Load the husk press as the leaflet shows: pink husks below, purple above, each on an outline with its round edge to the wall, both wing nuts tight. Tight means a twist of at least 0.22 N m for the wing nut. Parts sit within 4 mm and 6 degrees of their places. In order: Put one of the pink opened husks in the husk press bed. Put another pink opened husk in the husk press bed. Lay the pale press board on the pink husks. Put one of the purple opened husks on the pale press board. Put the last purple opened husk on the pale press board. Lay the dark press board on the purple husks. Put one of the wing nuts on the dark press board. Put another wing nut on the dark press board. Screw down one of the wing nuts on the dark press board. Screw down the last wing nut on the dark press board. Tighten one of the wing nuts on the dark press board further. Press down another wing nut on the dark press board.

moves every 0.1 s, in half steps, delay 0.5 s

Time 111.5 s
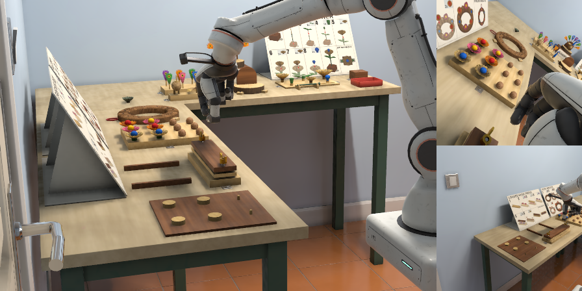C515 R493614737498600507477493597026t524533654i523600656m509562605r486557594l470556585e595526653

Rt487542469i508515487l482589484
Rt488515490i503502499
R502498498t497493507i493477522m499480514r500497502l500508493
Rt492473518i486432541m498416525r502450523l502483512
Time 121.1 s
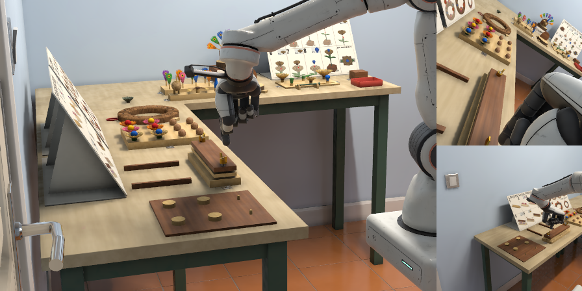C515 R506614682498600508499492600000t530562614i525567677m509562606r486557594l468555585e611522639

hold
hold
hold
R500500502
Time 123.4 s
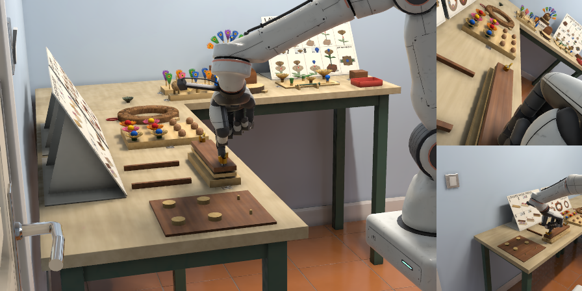C515 R502622685500600506500494600000t530562614i525566676m509562606r486557594l468555585e604523640

R458500479
R454500499
R460500519i499501500
R471500538
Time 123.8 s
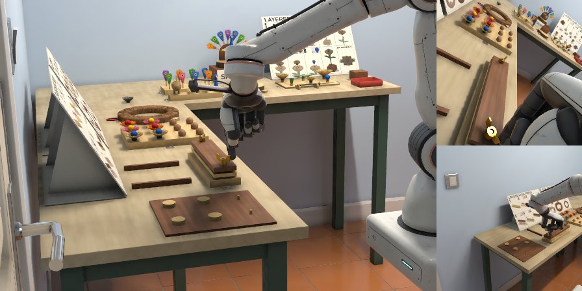C515 R508622678499600507500493600000t530562614i525568677m509562606r486557594l468555585e610522639

R493498546
R515498544
R533498535
R544498519
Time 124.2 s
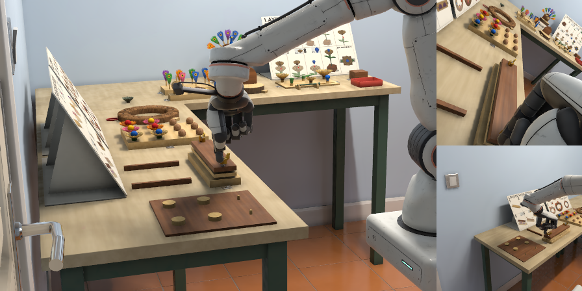C515 R500622675500600507500493600000t530562614i525566676m509562606r486557594l468555585e602523638

R546498495i499505502
R544500477i499506502
R527500460i499505501
R507500452
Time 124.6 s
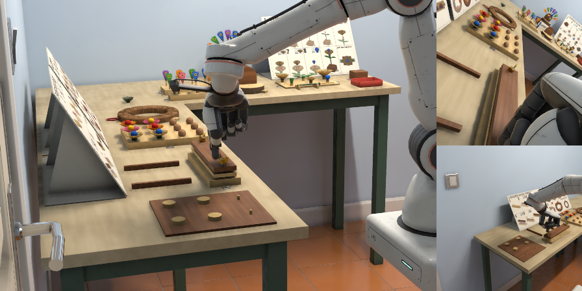C515 R499622684500600506500494600000t530562614i525564675m509562606r486557594l468555585e600524640

R485500456i500497499
R467500467i500496499
R456500487i500495499
R454500507i500495499
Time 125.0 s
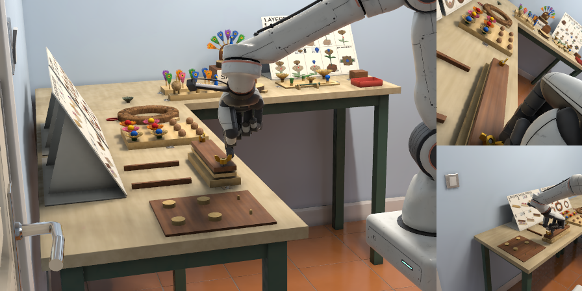C515 R508622682499600507500493600000t530562614i524572678m509562606r486557594l468555585e609522639

R464500529i500499500
R479500544i500499500
R503498546
R523498540
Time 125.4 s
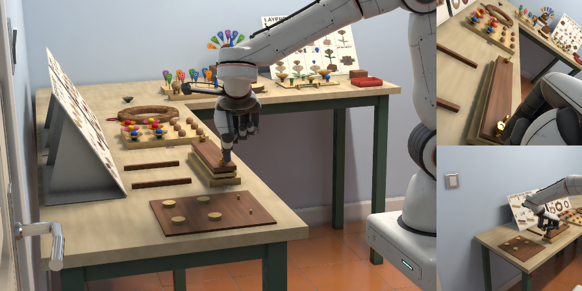C515 R504622674500600507500493600000t530562614i524573678m509562606r486557594l468555585e606522638

R540498529502500502500
R548500511i499504501
R546500487
R539500469i499504501
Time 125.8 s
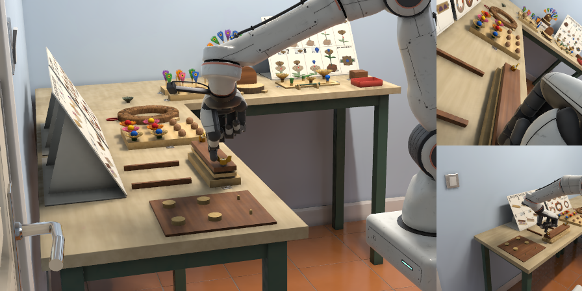C515 R497622681501600506500494600000t530562614i525566676m509562606r486557594l468555585e599524639

R519498454i499505502
R497498452
R475500462
R460502475i500499500
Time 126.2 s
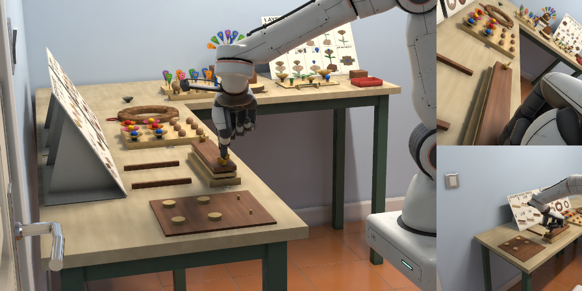C515 R505622685499600507500493600000t530562614i525566676m509562606r486557594l468555585e605522640

R456500497i500499500
R456500517i500497499
R469500535i500496499
R487500546i500497499
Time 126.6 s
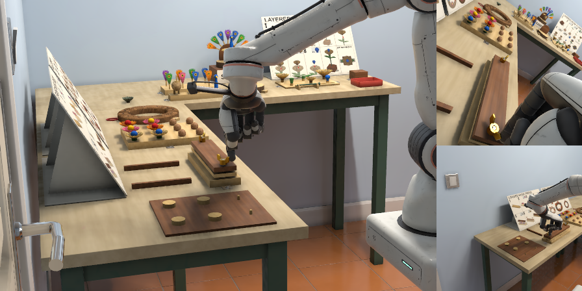C515 R507622676499600508500492600000t530562614i523574679m509562606r486557594l468555585e609522639

R511498546i500498499
R529498538i499502501
R544498521i499502501
R550498501i499504501
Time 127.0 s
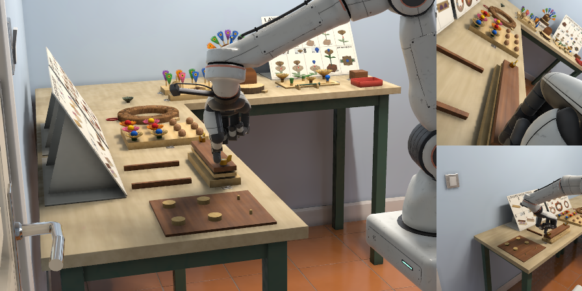C515 R498623677500600507500493600000t530562614i524570677m509562606r486557594l468555585e600523638

R544498479i499504501
R529500462i499504501
R507500454i499504501
R489500454i499505501
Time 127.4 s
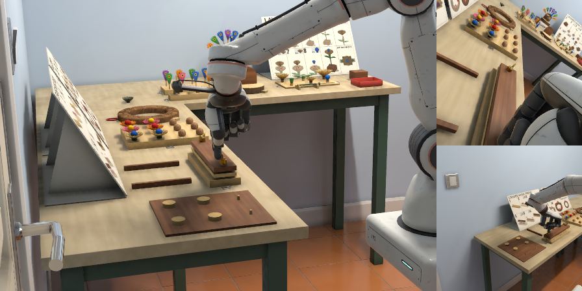C515 R501623685500600506500494600000t530562614i525564676m509562606r486557594l468555585e601523640

R469500465
R456500483
R454500507i499505502
R462500527
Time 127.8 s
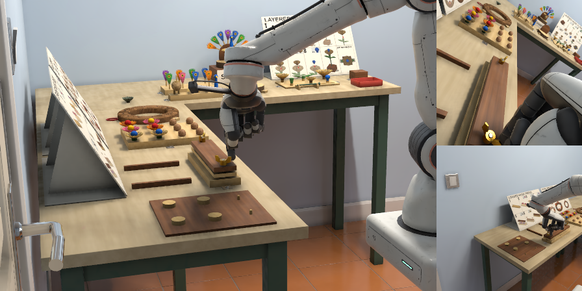C515 R508623680499600507500493600000t530562614i525567676m509562606r486557594l468555585e609522639

R479500542
R499498546
R519498540
R535498533
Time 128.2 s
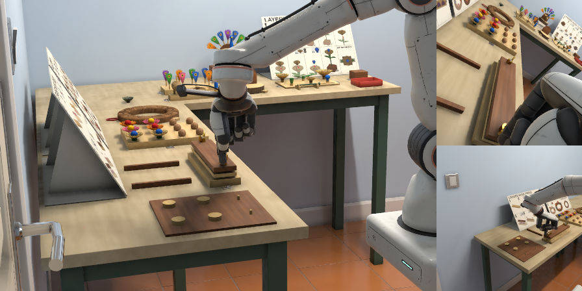C515 R501623674500600508500492600000t530562614i525566676m509562606r486557594l468555585e604523638

R548500513
R548498491
R535498469
R517500456i499501500
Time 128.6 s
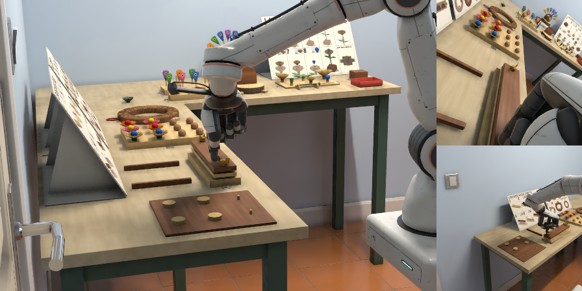C515 R498623683500600507500493600000t530562614i524568677m509562606r486557594l468555585e599524640

R507500468
R502500488i500498499
hold
hold
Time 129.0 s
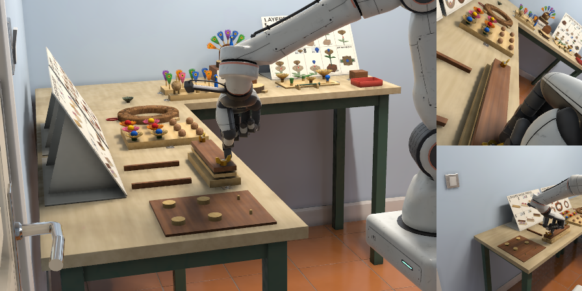C515 R506623685499600507500493600000t530562614i524571678m509562606r486557594l468555585e607522640

hold
R496500490i499503501
R492500482
R486500480
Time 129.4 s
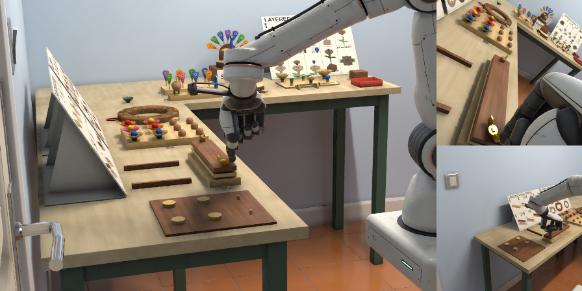C515 R508623679500600507500493600000t530562614i524569677m509562606r486557594l468555585e609522639

R482502484i500498499
R480500488i500496498
R478498492i501496498
R484498496i500501500
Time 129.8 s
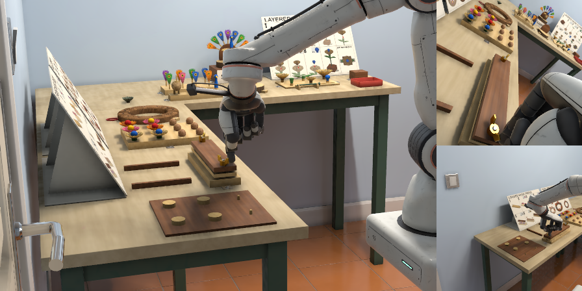C515 R508623677500600507500493600000t530562614i524570678m509562606r486557594l468555585e609522639

Ri499503500
hold
R498500502i499504501
R500498502i499505501
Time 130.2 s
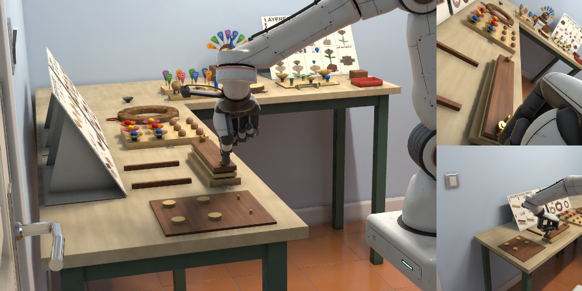C515 R504623674500600507500493600000t530562614i525566676m509562606r486557594l468555585e605522638

R512488504i499506501
R522476512i499507502
R513460534500496500500i499504501
R497450556500490500500
R487464560500480500500i500503501
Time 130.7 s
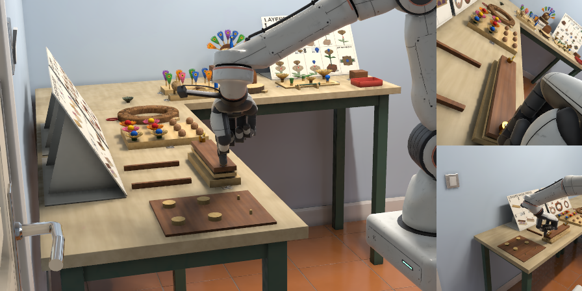C515 R503623674500600507500493600000t530562614i525565676m509562606r486557594l468555585e604523638

R487484552500470500500i500502501
R489496546502466500500
R491498542502464500500i499502501
R491500540502464502500
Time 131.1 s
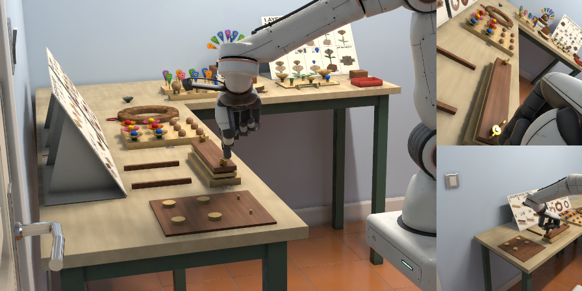C515 R505618677500600507499493600000t530562614i525566676m509562606r486557594l468555585e609522639

R491502540500464502500
R489500542500464502500
R489500542502464502500
R491500540502464502500
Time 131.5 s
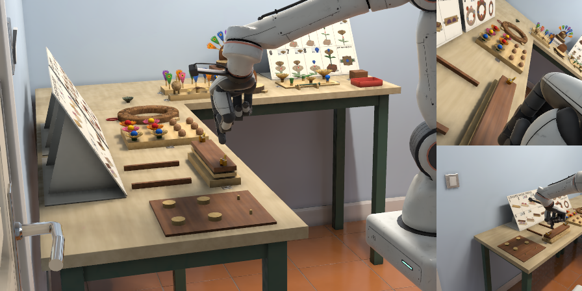C515 R502614689499600506479494597000t530562614i525567677m509562606r486557594l468555585e613521640

R491500540500464502500
R491500542500466502500
R489500542500466504500
R489500540500466504500
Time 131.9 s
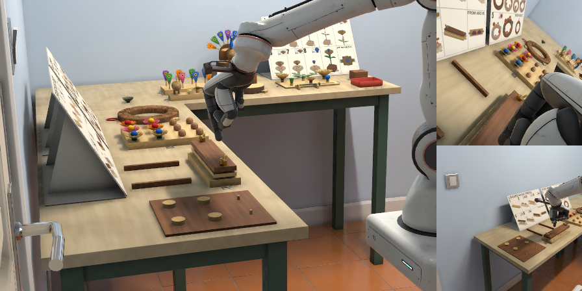C515 R500614698498600505453495588000t530562614i525566676m509562606r486557594l468555585e616521640

R491500538502468502500
R491500536500470502500
R491500536500470502500
R491502538500468502500
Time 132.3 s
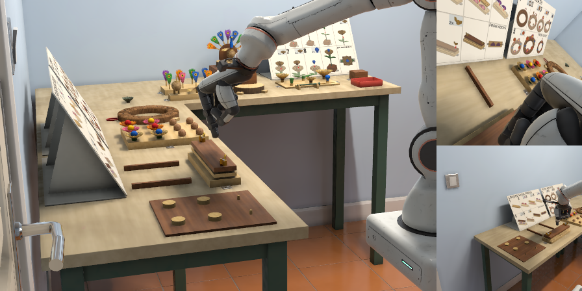C515 R497614707497600504430495572000t530562614i525566676m509562606r486557594l468555585e616521642

R491502538500466502500
R489500540500466502500
R487500540498466502500
R487500540498466502500
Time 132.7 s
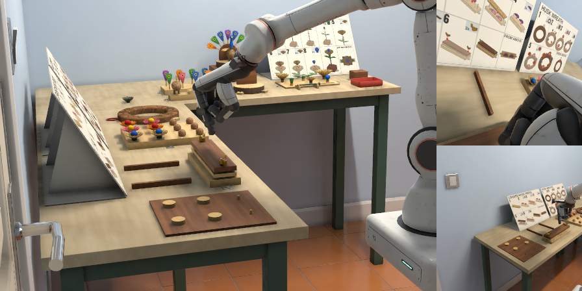C515 R495614715495600503415494552000t530562614i525566676m509562606r486557594l468555585e612522645

R489500542498464502500
R491500542500464502500
R489502540500466500500
R489502538498466500500
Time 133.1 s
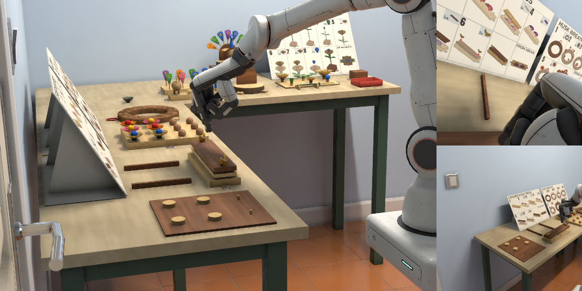C515 R493614724494600503404494529000t530562614i525566676m509562606r486557594l468555585e605524653

R489502538498466500500
R491500532498474500500
R496500522500482500500
R498498510500490500500
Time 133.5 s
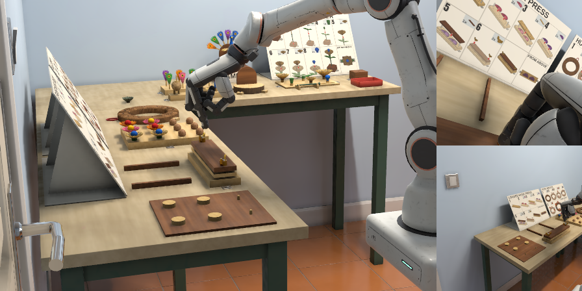C515 R490614733493600501400493501000t530562614i525566676m509562606r486557594l468555585e597528664

R500498504500496500500
hold
hold
hold
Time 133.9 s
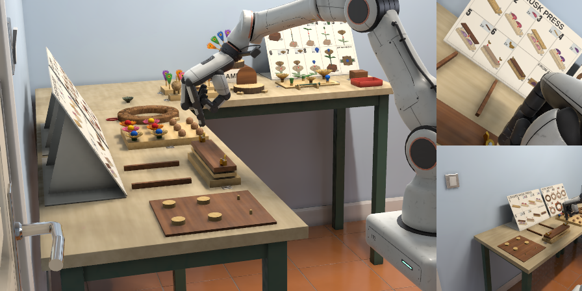C515 R488614740493600499402493479000t530562614i525566676m509562606r486557594l468555585e589536677

hold
hold
R502496496
hold
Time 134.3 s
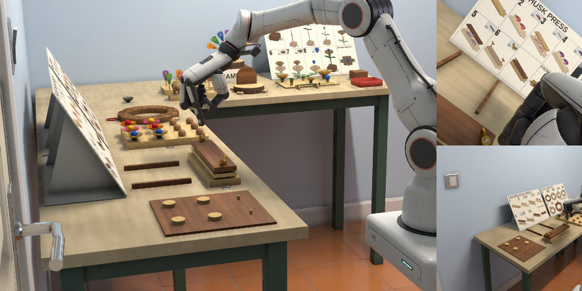C515 R487615743493600498404493472000t530562614i525566676m509562606r486557594l468555585e587539680

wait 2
R488516498
R476532496
R482538496
R496530498
R514516504
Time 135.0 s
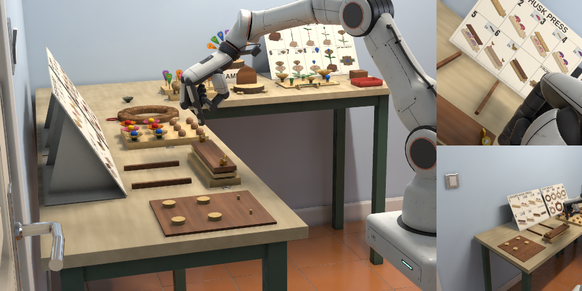C515 R487614743493600498404493473000t530562614i525566676m509562606r486557594l468555585e587538679

R524506510
R530500509
R532500501
R530500491
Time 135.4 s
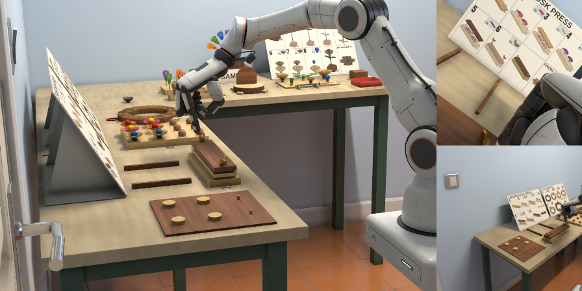C515 R484620742494600498404494473000t530562614i525566676m509562606r486557594l468555585e585541681

R526500480
R516498472
R511500468i501496499
R503500464
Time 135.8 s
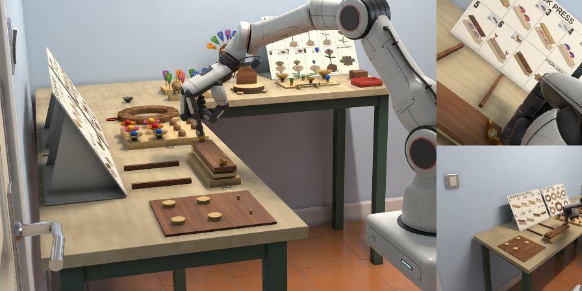C515 R487623744493600498404493473000t530562614i524569677m509562606r486557594l468555585e586540681

R497500462i501497499
R485500462
R477500462
R471500466i500499500
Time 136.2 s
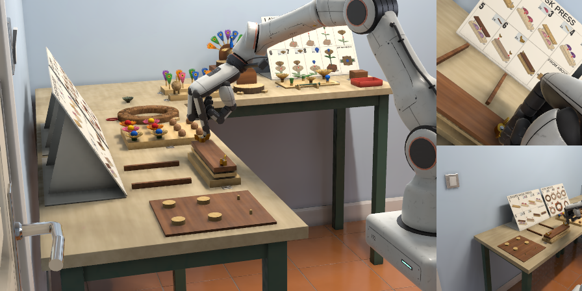C515 R492623742493600499404493473000t530562614i524570678m509562606r486557594l468555585e590536678

R466500471i499505502
R466500499i498509504
R468500513
R476498514i497515506
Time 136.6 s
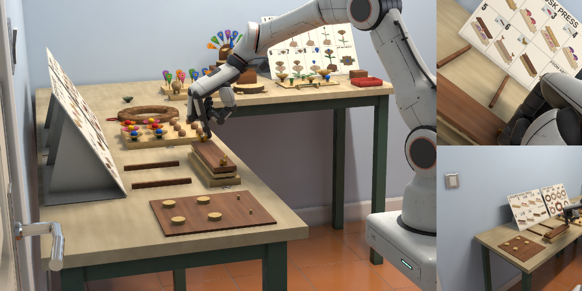C515 R491623739493600500404493474000t530562614i525566676m509562606r486557594l468555585e591535675

R482498506i496519509
Ri496523510
Ri495528512
Ri494531513
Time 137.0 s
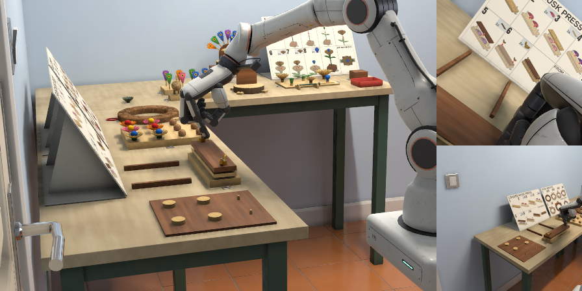C515 R486623735494600498404494473000t529560615i527551670m509562606r486557594l468555585e588537676

R486484504i494535514
R486460504i493537514
R484446506500492502500i494536512
R494468502500478500500i498509502
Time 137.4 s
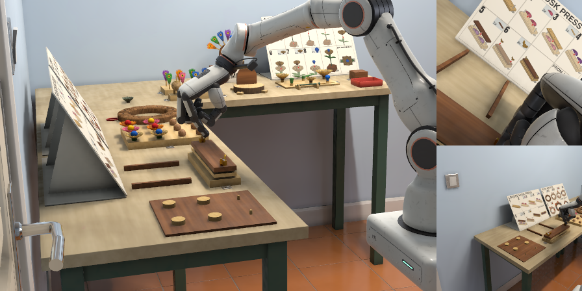C515 R485623736494600498404494473000t529561615i528547667m509562606r486557594l468555585e586538677

R502482506500468500500i501492498
R502488508500466500500i502490497
R502496508498466500500
R502498506498466498500
